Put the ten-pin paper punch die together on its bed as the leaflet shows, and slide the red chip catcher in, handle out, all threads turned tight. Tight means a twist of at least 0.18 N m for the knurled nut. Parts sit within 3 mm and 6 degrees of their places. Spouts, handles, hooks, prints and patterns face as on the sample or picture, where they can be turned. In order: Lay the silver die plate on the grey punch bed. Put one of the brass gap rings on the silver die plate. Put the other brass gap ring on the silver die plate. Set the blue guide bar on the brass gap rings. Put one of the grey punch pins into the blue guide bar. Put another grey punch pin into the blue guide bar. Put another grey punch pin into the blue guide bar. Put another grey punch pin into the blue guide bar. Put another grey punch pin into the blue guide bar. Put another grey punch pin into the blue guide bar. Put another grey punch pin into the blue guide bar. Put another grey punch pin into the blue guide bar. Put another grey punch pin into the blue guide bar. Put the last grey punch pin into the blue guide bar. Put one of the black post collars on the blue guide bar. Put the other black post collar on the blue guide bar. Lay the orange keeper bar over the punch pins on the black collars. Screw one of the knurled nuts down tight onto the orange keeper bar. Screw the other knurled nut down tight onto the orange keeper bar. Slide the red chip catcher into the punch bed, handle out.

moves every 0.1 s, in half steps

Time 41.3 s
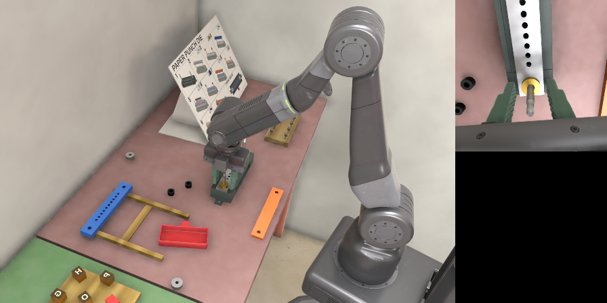C540 R510716469500600500593500464039e562588436

R500424500
R492404497
R476398491
R452412485
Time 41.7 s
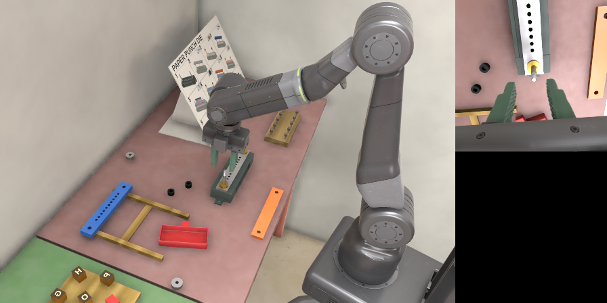C540 R508700469500600500593500464039e573584432

R425442477
R404472472500500500508
R394496469
R394510469
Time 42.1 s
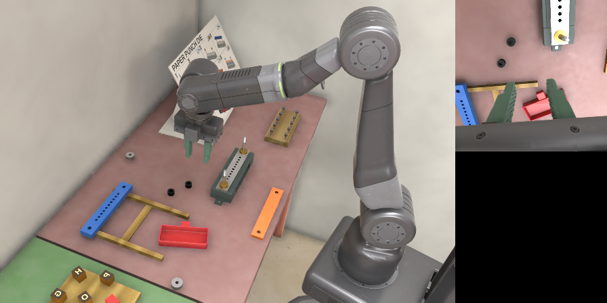C540 R491689464500600500593500464039e564587431

R396518469
R398522470
R398524470
R400526471
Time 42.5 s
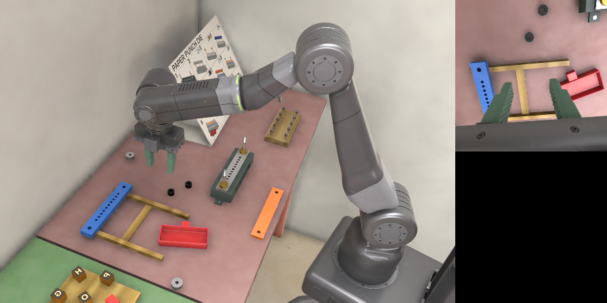C540 R466694456501600500593500464047e546596430

R398528470
R400528471
R404528472
R415524476
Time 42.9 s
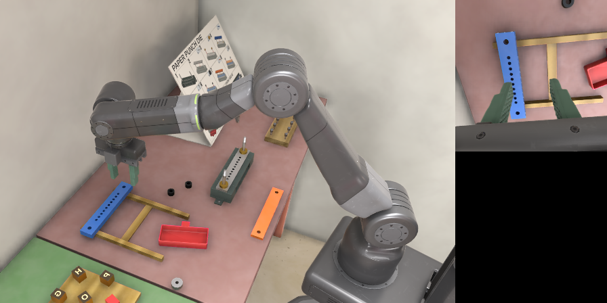C540 R444700450501600500593500464047e528610428

R439518480
R464510489
hold
hold
